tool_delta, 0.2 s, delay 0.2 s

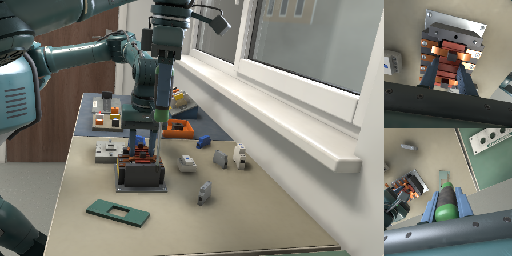R -35 131 591, 0 100 1, 2 1 -100, 29. L -90 329 809, -1 100 8, -97 1 -23, 35. Base. Camera 402, 4 29 96, 99 -12 0

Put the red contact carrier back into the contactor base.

R500500500500500500471 L503500504500503500492
